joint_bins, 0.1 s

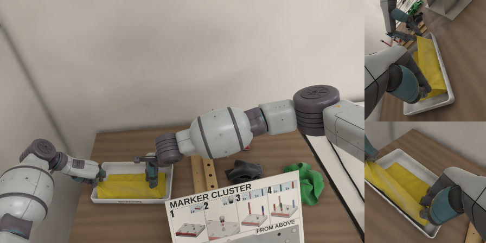R joints 88 6 -102 85 49 -62 97, 642 266 99, -23 25 -94, 97 3 -24, 0, tips 22 50 153, 33 64 156, 6 60 155. L joints 54 54 -39 68 100 -79 -102, 700 484 100, 20 -1 -98, 8 100 1, 0, tips 13 -52 152, 27 -55 152, 6 -67 157. Torso joints 531. Base. Camera 28 240 931, 73 -14 -66, -24 -97 -6

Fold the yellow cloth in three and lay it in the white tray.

127 128 128 125 126 130 127 0 128 128 128 128 128 128 128 128 128 132 124 126 121 126 125 128 0 128 128 128 128 128 128 128 128 128 128 128 128 128
